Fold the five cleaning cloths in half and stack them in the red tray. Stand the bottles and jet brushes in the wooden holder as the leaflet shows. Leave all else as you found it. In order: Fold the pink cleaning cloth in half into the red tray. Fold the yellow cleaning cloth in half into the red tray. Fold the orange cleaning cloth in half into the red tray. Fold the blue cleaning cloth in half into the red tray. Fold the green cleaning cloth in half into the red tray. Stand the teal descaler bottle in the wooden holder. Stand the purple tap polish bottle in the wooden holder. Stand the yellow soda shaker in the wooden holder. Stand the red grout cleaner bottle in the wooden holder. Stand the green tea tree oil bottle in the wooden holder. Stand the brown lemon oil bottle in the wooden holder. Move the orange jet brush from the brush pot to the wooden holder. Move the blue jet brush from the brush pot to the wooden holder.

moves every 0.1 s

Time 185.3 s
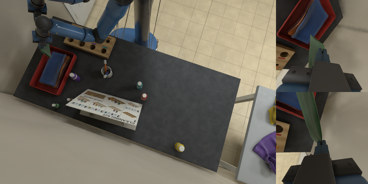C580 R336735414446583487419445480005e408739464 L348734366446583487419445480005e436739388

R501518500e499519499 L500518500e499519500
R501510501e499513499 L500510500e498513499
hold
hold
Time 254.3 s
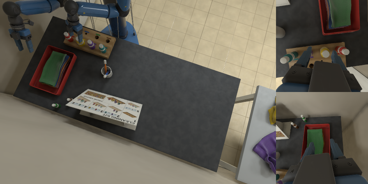C580 R328731359488576437402500518054e370733450 L394752388478593470420500559069e473735432

L512478457495496503500
L513481456495494503500
L514482455494491502496
L515483455493490502500
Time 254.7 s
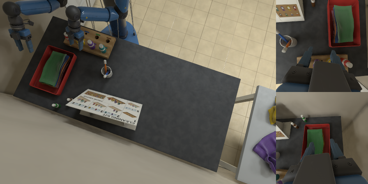C580 R328731359488576437402500518054e370733450 L400743368477589461414500552062e470734427

L514483456494490502500
L515483455494491502500
L515484455494491502496
L515485455495491502500
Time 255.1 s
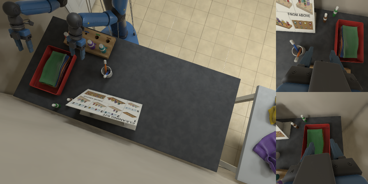C580 R328731359488576437402500518054e370733450 L406735348480584450408501539058e467732420

L515485455495492502500
L515485455495492501500
L515485456495492501496
L515486458495492502500
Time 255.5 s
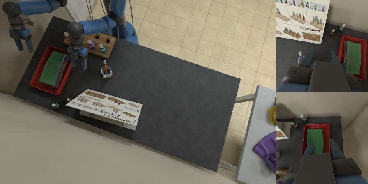C580 R328731359488576437402500518054e370733450 L412729328485580442404501527054e463729411

L514487462496493502500
L511490470497495501500
L508492477497496501500
L505495487
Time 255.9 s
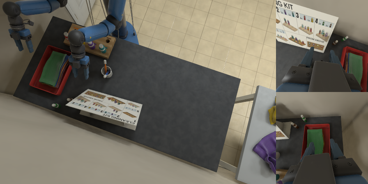C580 R328731359488576437402500518054e370733450 L417724314488577437402500519054e461726403

L502498496499499500500
hold
hold
hold
